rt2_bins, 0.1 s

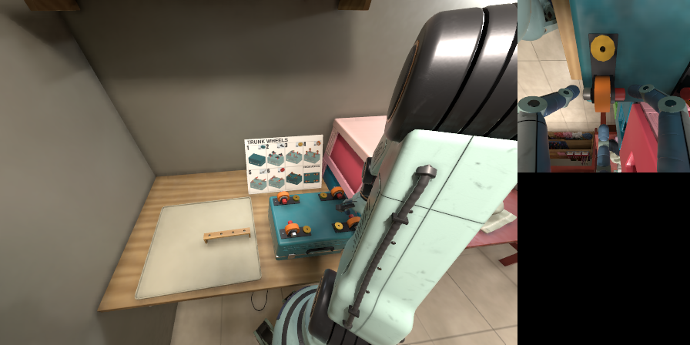R 80 -334 200, -11 -18 -98, 50 -86 10, 80, tips 0 -48 146, 42 24 146, -41 24 146. Base. Camera 38 160 757, 58 -44 -69, -60 -80 0

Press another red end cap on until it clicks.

0 128 128 128 128 128 128 114 128 130 128 126 127 128 130 126 128 128 128 128
